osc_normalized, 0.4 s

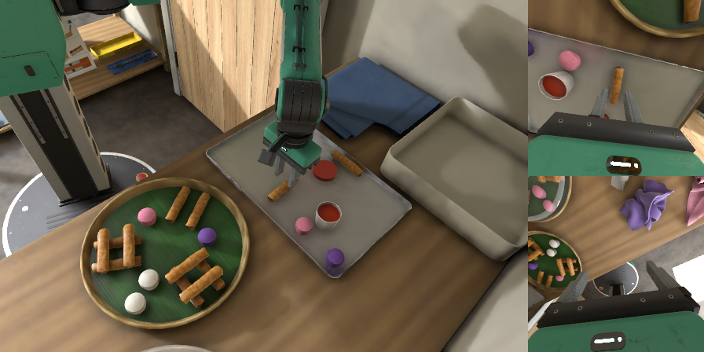R 568 -107 1052, 0 0 -100, 0 -100 0, 110. L 472 509 841, 0 0 -100, -93 -37 0, 30. Base. Camera 889 240 1475, -54 28 -79, 38 92 6

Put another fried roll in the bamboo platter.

[0.000, 0.000, 0.000, 0.000, 0.000, 0.000, -1.00, -0.002, 0.000, -0.134, 0.000, 0.000, 0.000, 0.46, 0.000, 0.000, 0.000]
